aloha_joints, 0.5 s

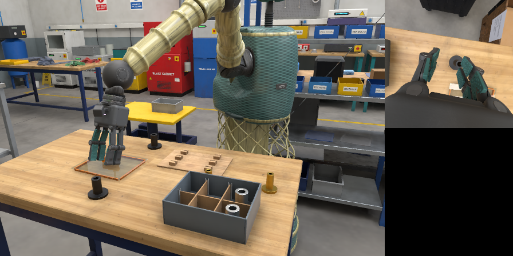R joints 129 20 -54 80 -132 39 -29, 672 -886 1012, 24 -28 -93, -76 -64 -1, 51. Torso joints 618. Base. Camera 1485 -887 1362, -90 29 -33, 31 95 -2
[2.257, 0.352, -0.936, 1.394, -2.311, 0.684, -0.501, 0.46, 0.618, 0.000, 0.000, 0.000]

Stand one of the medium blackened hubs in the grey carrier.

[2.230, 0.425, -0.930, 1.362, -2.288, 0.650, -0.548, 0.46, 0.618, 0.000, 0.000, 0.000]
